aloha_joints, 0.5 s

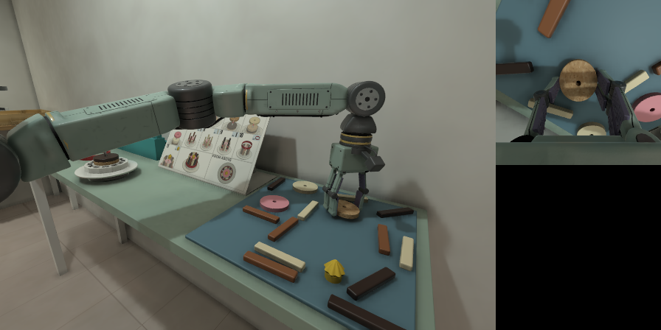R joints 24 102 96 57 76 92 70, 628 -524 34, 0 0 -100, -50 87 0, 61. Torso joints 619. Base. Camera 82 -474 295, 89 33 -32, 35 -94 2
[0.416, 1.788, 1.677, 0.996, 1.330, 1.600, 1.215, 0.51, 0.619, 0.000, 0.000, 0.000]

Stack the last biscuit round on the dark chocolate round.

[0.100, 1.948, 1.525, 1.353, 1.207, 1.692, 1.133, 0.49, 0.619, 0.000, 0.000, 0.000]
